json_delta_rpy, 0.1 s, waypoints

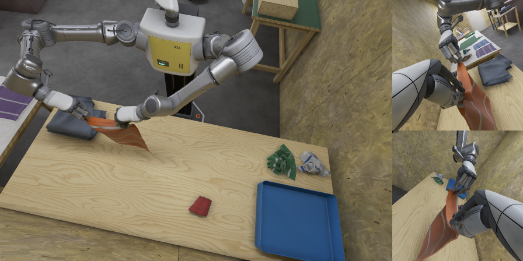R 557 -294 402, 0 26 -97, 20 95 26, 0, tips 19 49 132, 26 55 136, 7 60 135, -12 51 132. L 555 -106 402, 0 -26 -96, -22 94 -26, 0, tips 18 -46 133, 26 -58 135, 5 -57 136, -11 -52 131. Base. Camera 887 211 1150, -43 0 -90, -17 98 8

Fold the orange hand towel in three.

{"right": {"position": {"x": -0.9, "y": 1.3, "z": 0.3}, "rotation": {"roll": -0.1, "pitch": -0.1, "yaw": 0.0}, "thumb": {"thumb_x": 5.0, "thumb_y": 36.8, "thumb_z": -23.9}, "index": {"index_x": -7.0, "index_y": -25.1, "index_z": -13.4}, "middle": {"middle_x": -1.0, "middle_y": -13.3, "middle_z": -6.4}, "ring": {"ring_x": 0.0, "ring_y": 0.8, "ring_z": 0.0}}, "left": {"position": {"x": -1.0, "y": 1.2, "z": 0.8}, "rotation": {"roll": -0.1, "pitch": -0.1, "yaw": 0.0}, "thumb": {"thumb_x": 5.8, "thumb_y": -39.6, "thumb_z": -24.0}, "index": {"index_x": -5.8, "index_y": 23.1, "index_z": -11.6}, "middle": {"middle_x": 0.4, "middle_y": 13.7, "middle_z": -7.2}, "ring": {"ring_x": 0.0, "ring_y": -1.2, "ring_z": -0.1}}, "base": {"forward": 12.4, "left": -42.0, "turn_left": 0.0}}
